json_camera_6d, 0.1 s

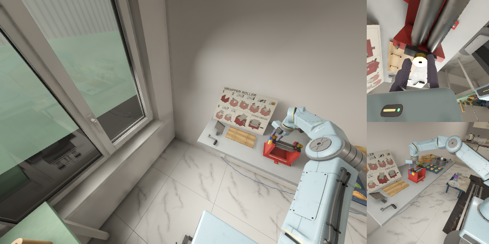R 601 105 779, 0 74 67, 14 67 -73, 35. Base. Camera 750, 0 -74 -67
{"arm": {"position": [0.601, 0.105, 0.779], "rotation": [0.990, -0.094, 0.101, 0.138, 0.668, -0.731], "gripper": 0.035}, "base": [0.000, 0.000, 0.000]}

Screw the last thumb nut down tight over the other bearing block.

{"arm": {"position": [0.603, 0.104, 0.781], "rotation": [0.966, -0.174, 0.189, 0.257, 0.652, -0.714], "gripper": 0.024}, "base": [0.000, 0.000, 0.000]}
